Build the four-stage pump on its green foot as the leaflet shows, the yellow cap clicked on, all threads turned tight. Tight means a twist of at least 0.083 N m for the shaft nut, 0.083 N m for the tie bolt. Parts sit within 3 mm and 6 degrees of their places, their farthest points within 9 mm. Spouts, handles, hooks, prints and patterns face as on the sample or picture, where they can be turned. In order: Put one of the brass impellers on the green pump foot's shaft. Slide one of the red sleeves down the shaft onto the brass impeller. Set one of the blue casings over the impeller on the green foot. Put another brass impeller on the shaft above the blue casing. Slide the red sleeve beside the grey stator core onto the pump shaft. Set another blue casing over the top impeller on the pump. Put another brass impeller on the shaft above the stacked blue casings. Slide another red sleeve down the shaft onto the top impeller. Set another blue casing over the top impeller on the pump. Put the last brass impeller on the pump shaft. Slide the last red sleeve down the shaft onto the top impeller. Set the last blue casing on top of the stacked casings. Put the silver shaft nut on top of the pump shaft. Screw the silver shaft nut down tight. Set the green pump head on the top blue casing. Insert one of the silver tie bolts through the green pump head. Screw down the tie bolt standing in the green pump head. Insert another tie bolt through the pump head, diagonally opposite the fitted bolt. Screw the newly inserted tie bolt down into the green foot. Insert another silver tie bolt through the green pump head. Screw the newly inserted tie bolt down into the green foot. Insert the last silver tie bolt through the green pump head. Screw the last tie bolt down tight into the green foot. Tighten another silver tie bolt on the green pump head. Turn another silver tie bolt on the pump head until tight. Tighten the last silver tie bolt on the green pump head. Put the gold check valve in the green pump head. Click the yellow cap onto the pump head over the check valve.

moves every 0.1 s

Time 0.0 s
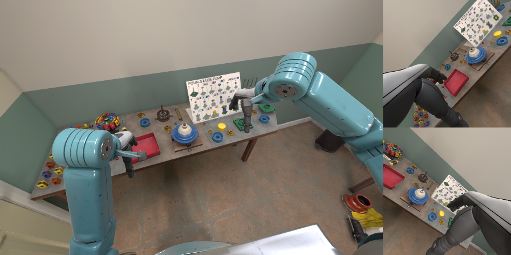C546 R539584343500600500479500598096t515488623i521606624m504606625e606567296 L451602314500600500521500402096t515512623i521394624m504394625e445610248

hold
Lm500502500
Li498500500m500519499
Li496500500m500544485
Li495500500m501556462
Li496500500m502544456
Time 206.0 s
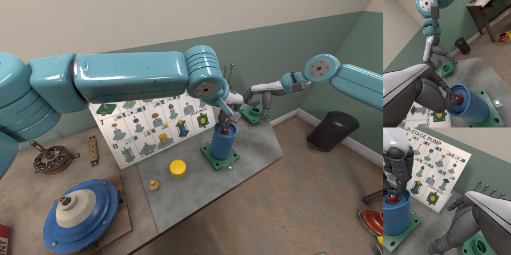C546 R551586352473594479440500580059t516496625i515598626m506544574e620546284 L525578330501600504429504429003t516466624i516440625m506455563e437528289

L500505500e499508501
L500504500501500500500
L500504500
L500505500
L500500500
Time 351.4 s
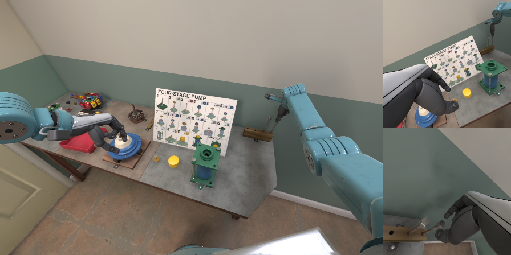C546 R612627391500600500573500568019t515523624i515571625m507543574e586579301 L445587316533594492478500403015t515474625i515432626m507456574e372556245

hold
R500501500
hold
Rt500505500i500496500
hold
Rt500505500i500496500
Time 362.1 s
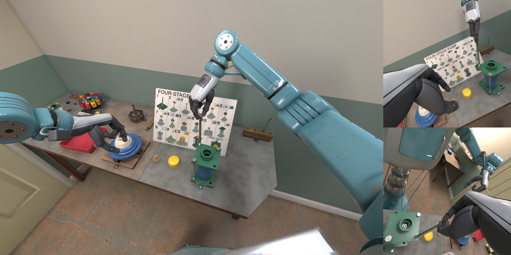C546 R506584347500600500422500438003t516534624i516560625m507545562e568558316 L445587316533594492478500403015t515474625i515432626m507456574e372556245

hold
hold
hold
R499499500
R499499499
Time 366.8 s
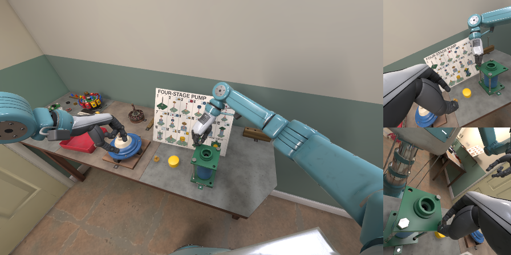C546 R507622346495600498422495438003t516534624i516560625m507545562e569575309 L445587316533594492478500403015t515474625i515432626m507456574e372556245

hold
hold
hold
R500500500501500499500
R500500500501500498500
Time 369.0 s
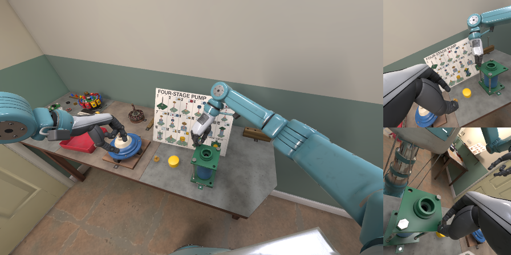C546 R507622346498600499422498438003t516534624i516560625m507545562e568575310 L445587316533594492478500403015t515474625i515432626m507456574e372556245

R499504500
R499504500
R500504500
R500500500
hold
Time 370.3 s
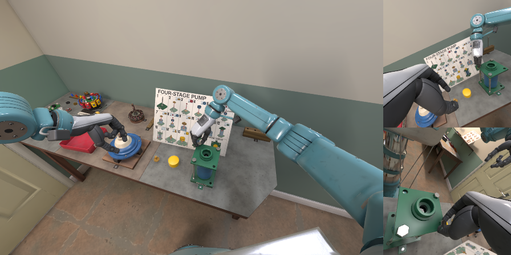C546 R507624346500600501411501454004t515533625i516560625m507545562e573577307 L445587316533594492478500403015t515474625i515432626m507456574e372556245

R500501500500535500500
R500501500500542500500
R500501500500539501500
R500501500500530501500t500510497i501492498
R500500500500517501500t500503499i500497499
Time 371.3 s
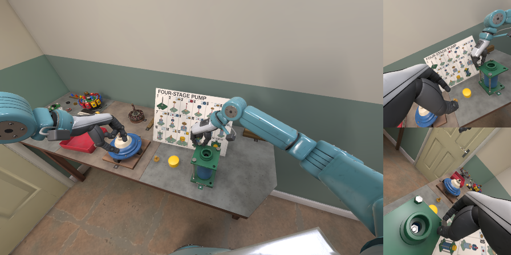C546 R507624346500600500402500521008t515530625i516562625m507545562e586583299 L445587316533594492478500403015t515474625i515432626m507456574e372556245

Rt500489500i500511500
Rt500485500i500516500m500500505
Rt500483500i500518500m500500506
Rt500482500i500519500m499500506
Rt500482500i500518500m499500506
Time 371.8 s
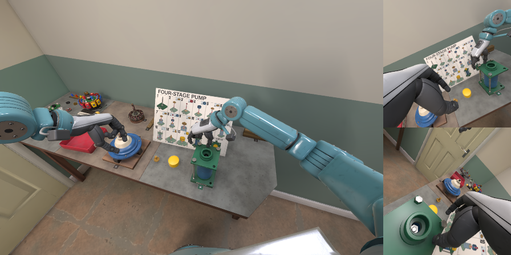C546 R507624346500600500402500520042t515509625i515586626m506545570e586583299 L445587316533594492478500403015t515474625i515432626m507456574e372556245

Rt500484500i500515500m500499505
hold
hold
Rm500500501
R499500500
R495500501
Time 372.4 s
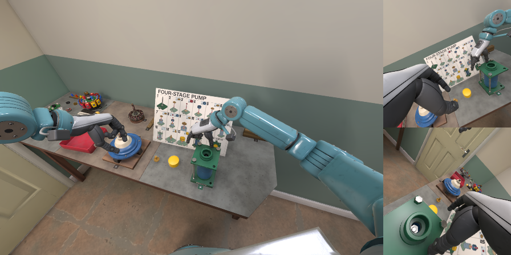C546 R507624346500600500402500520061t515495625i515599626m506544574e586583299 L445587316533594492478500403015t515474625i515432626m507456574e372556245

R490499502
R487499503
R486500503
R487502503
R487503502
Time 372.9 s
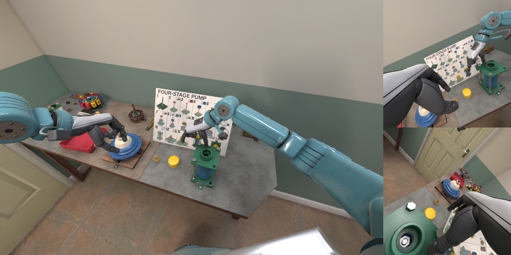C546 R501624347500600500402500520061t515495625i515598626m506544574e581583301 L445587316533594492478500403015t515474625i515432626m507456574e372556245

R487502499
R488501496
R490501495
R491501496500500500500t500502500
R491500499t500503500
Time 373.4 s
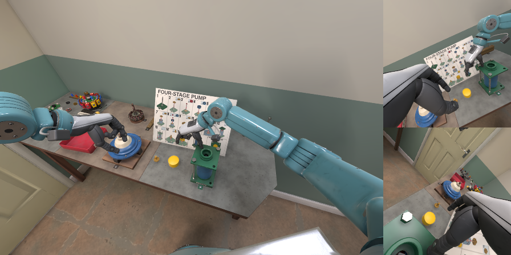C546 R495625346500600500402500520063t516493624i515598626m506544574e577584302 L445587316533594493478500403015t515474625i515432626m507456574e372556246

R491500502t500504500
R491500505t499504500
R493500507t498504500
R497500509t497502500
R500500510t496501500
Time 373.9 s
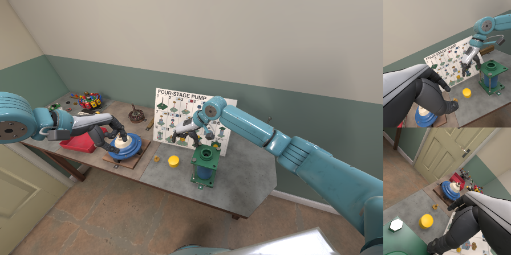C546 R491625348500600500402500521058t518498624i515598626m506544574e572584303 L445587316533594493478500403015t515474625i515432626m507456574e372556246

R501500507t495499500
Rt496498500
Rt497497500
Rt498496499
hold
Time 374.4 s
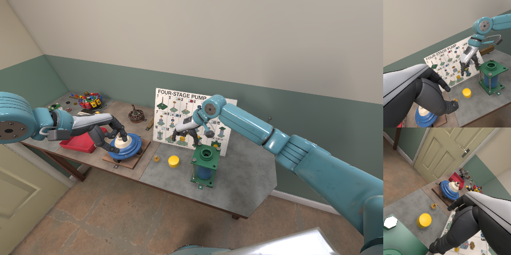C546 R491624350500600500402500521058t514498625i515598626m506544574e572583304 L445587316533594493478500403015t515474625i515432626m507456574e372556246

R502500502t499495499
R505500505
R508500506t499494499
R511500505
R511500501t501492498
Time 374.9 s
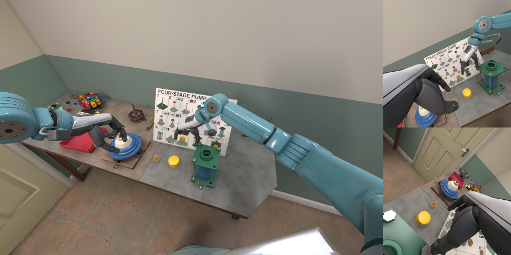C546 R494624352500600501402500520059t512497625i515598626m506544574e573583304 L445587316533594492478500403015t515474625i515432626m507456574e372556245

R509501497
R507500494t503495499
R505500493t504497500
R503500493t504499501
R501500492t504502501
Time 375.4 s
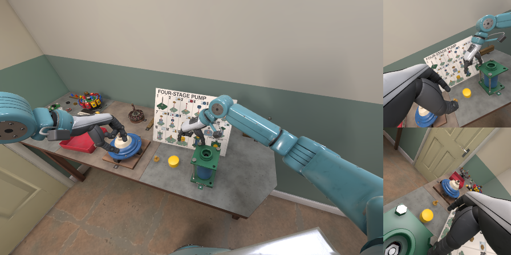C546 R497625349500600500402500520066t514490623i515598626m506544574e577584302 L445587316533594492478500403015t515474625i515432626m507456574e372556245

R499500492t502504501
R496500493t500505501
R494500494
R492500496t499504501
R491500498t499504501
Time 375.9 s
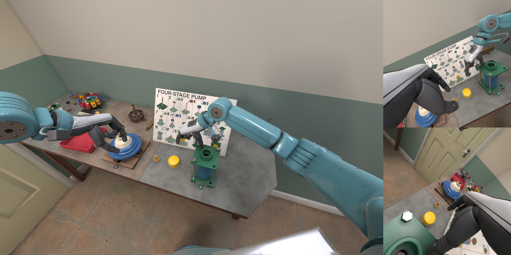C546 R495625346500600500402500520063t516493624i515598626m506544574e577585302 L445587316533594492478500403015t515474625i515432626m507456574e372556245

R491500501t499505500
R491500504
R493500507t498504500
R496501509
R499501510t496500500
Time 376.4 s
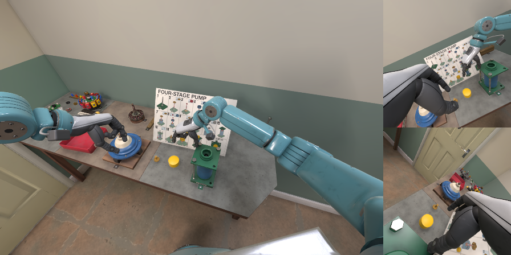C546 R492625348500600500402500521058t518498625i515598626m506544574e573584303 L445587316533594493478500403015t515474625i515432626m507456574e372556246

R502500510
R506500509t496498500
R508501506t497497500
R510501504t497495499
R511501501t498493499
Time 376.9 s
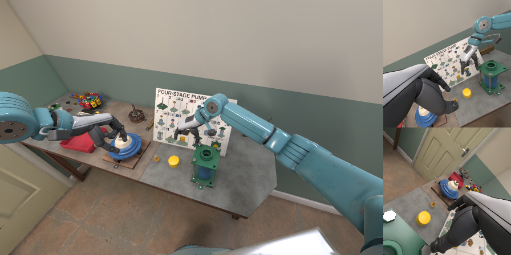C546 R494624352500600501402500521057t513499625i515598626m506544574e573583304 L445587316533594492478500403015t515474625i515432626m507456574e372556245

R510501497t500494499
R507500494t502495499
R505500493t503496499
R502500492t504498499
R500500492
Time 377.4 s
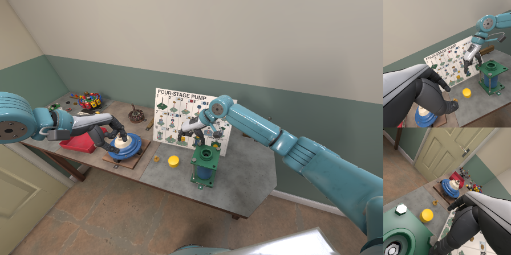C546 R497625349500600501402500520064t512492623i515598626m506544574e576584302 L445587316533594492478500403015t515474625i515432626m507456574e372556245

R498500492t504501500
R496500493t504502501
R494500494t503503501e500498501
R492500496t502504501
R492500499t501505501
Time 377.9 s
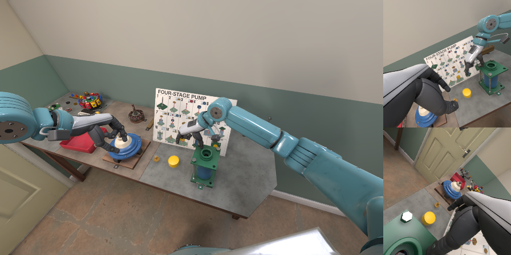C546 R495625346500600500402500520064t517492623i515598626m506544574e577584302 L445587316533594493478500403015t515474625i515432626m507456574e372556245

R491500501t500505501
R492500504t499504501
R493500506t498503501
R496500508t497502501
R499500510
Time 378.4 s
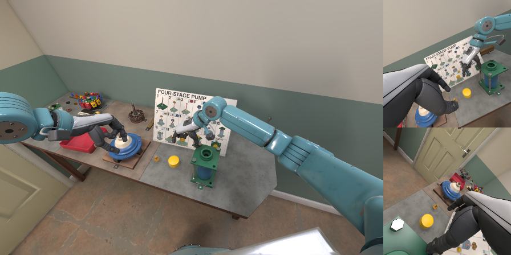C546 R492625348500600500402500521059t519497625i515598626m506544574e573584304 L445587316533594493478500403015t515474625i515432626m507456574e372556246

R502500511t495501500
R506501510t494499499
R508501506t495498499
R510501504t495496499
R511501501t496493499
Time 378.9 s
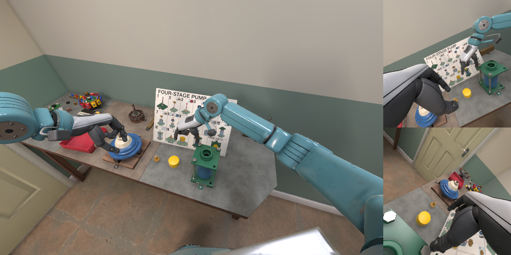C546 R494624352500600500402500521055t513501625i515598626m506544574e573582304 L445587316533594493478500403015t515474625i515432626m507456574e372556246

R510501497t499493499
R508501494t501494499
R505500493t503496499
R502500492t504497499
R500500492
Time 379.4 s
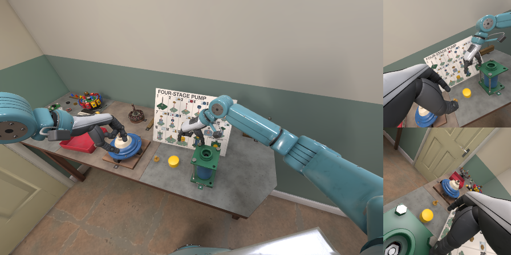C546 R497625349500600501402500520064t511492624i515598626m506544574e577583303 L445587316533594492478500403015t515474625i515432626m507456574e372556245

R498500492t505500500
R496500492t504502501
R494500494t504503501
R492500496t503504501
R491500499t501504501
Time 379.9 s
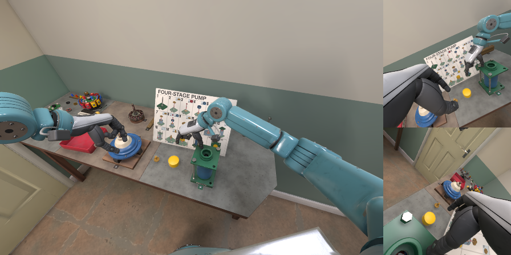C546 R495625346500600500402500520063t517493624i515598626m506544574e577584302 L445587316533594492478500403015t515474625i515432626m507456574e372556245

R492500502t500504501
R493500504t499503501
R493500507t498504501
R493500507t497503500
R493499505t495502500
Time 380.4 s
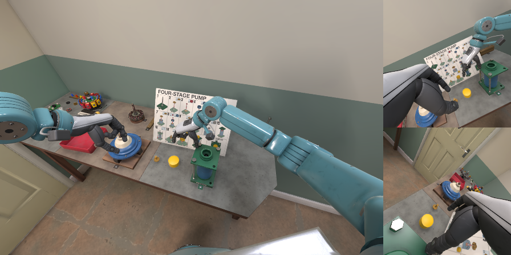C546 R491625348500600500402500521061t520495625i515598626m506544574e572584304 L445587316533594493478500403015t515474625i515432626m507456574e372556246

R494499504t494503500
Rt497500500
Rt500498500
hold
hold
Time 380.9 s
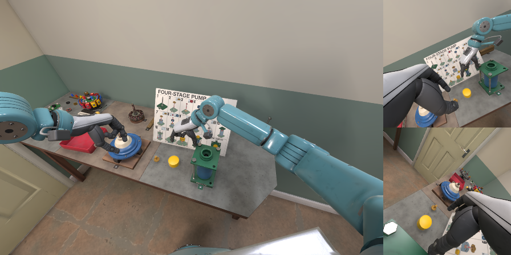C546 R490625349500600500402500520061t515495625i515598626m506544574e571583304 L445587316533594492478500403015t515474625i515432626m507456574e372556245

R501491500
R504482501500501500500t500502500i499497500
R513475505500504500500t500508500i500492500
R522472509500507500500t500511500i500489500
R532470513500510500500t500510500i500489500
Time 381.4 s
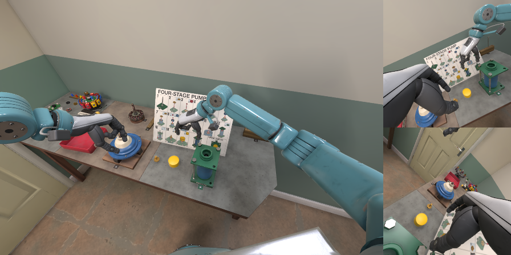C546 R496614351500600501404500527048t515504625i515589626m506544574e575580305 L445587316533594492478500403015t515474625i515432626m507456574e372556245

R538471515500512500500t500510500i500489500
R542474517500513500500t500510500i500489500
R544478517499514500500t500509500i500489500
R547484518499514500500t500509500i500489500
R548490519500514500500t500509500i500494500
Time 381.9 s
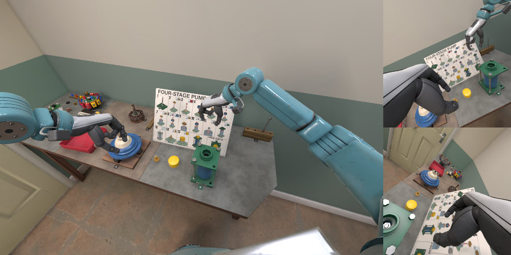C546 R519602360500600500413500550026t515517625i515573626m506544574e589574303 L445587316533594492478500403015t515474625i515432626m507456574e372556245

R549496520500514499500t500499499
R549500520500514499500t500504499i500493499m500500499
R549505519500514500500t500503500i500499500m499500500
R549508519500513500500t500504500i500496499m500500499
R549510519500513500500t501508499i501494499m500500498
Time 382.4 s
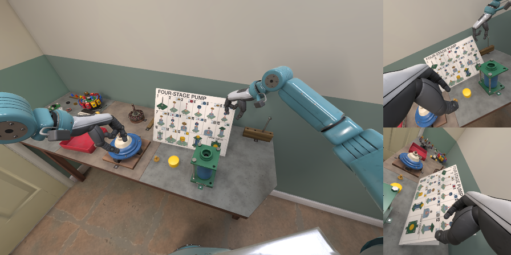C546 R545604371500600500428500570019t515522624i515568625m506544574e601571298 L445587316533594493478500403015t515474625i515432626m507456574e372556245

R548510519500513500500t500501500i500501500m500500501
R548511519500513499500m500500501
R548511519501513499500
R548512519501513500500e508495496
R548511519500514500500
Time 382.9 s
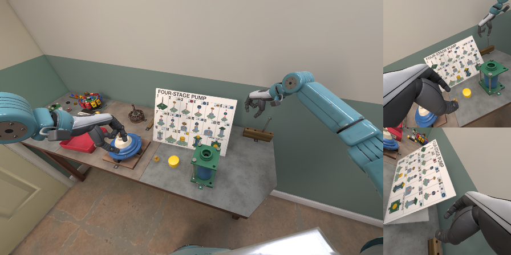C546 R570609381500600500447500585019t515523624i516570625m506544574e606570294 L445587316533594493478500403015t515474625i515432626m507456574e372556245

R548510519500513499500
R547511519501513499500
R544510518501512500500
R540509516500511500500
R535508514500510499500
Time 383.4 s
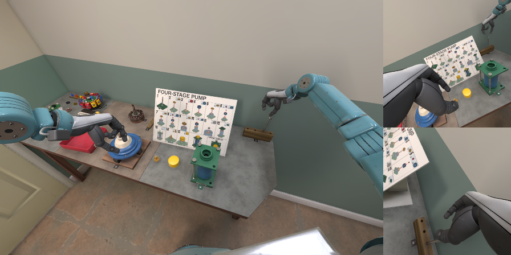C546 R593615391500600500467500594019t515523624i516570625m506544574e604568297 L445587316533594493478500402015t515474625i515432626m507456574e372556245

R530507513501509499500
R525506510500507499500
R520504508500505499500
R511502505
hold
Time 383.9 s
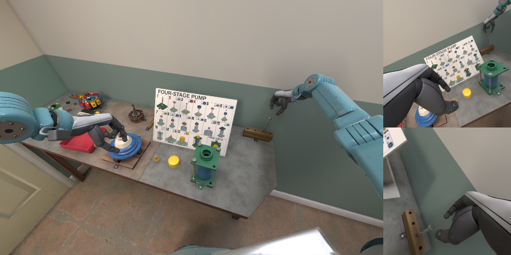C546 R604617395500600500476500597019t515523624i516570625m506544574e599565302 L445587316533594492478500403015t515474625i515432626m507456574e372556245

R500500500500501500500
hold
hold
hold
R500507500
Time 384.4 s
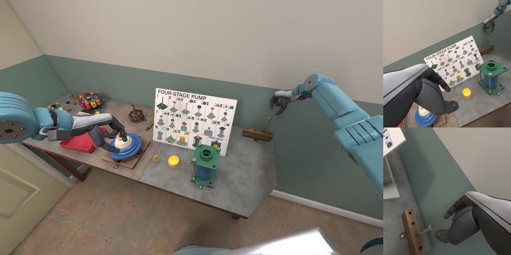C546 R604617395500600500477500597019t515523624i516570625m506544574e599565302 L445587316533594492478500403015t515474625i515432626m507456574e372556245

R499513499
R498517499
R498517499
R498516499
R498514500
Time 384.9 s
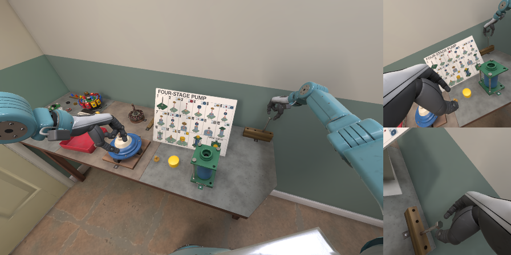C546 R603625394500600500476500597019t515523624i516570625m506544574e597567302 L445587316533594492478500403015t515474625i515432626m507456574e372556245

R499511500
R499508500
hold
hold
hold
Rt500505500i500495500
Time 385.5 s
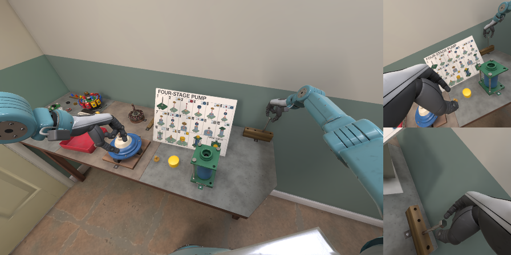C546 R602628394500600500477500597019t515523624i516570625m506544574e595568303 L445587316533594492478500403015t515474625i515432626m507456574e372556245

hold
Rt500505500
Rt500505500i500495500
Rt500504500i500495500
Rt500504500i500495500
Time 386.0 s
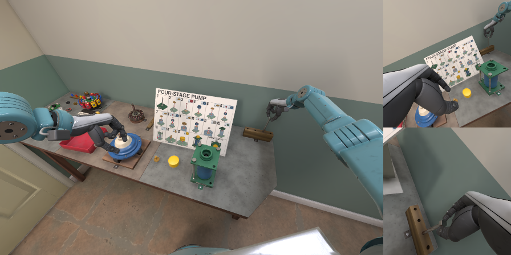C546 R602628394500600500477500597007t515530624i516562626m506544574e595568303 L445587316533594492478500403015t515474625i515432626m507456574e372556245

Rt500504500i500495500
Rt499504500i500495500
Rt500502499i500497499
Rt500506498i501493497m500500498
Rt501511497i502489496m500500497
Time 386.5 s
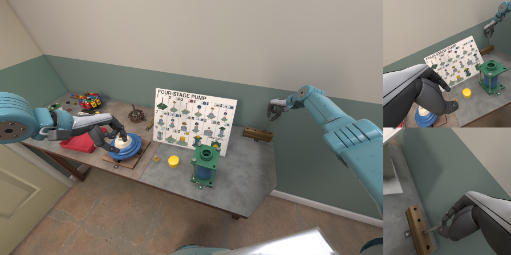C546 R602628394500600500477500597005t515532624i516559625m506544573e595568303 L445587316533594492478500403015t515474625i515432626m507456574e372556245

Rt502512496
R499500500t502512496m500500497
Ri502489496m500500497
Rt501511497m500500497
Rm500500497
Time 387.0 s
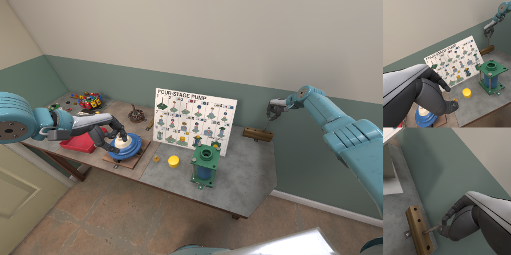C546 R602628394500600500477500597004t516532624i516559625m506544569e595568303 L445587316533594492478500403015t515474625i515432626m507456574e372556245

hold
R500499500m500500497
R500496500
R500491500
R500483500m500500497
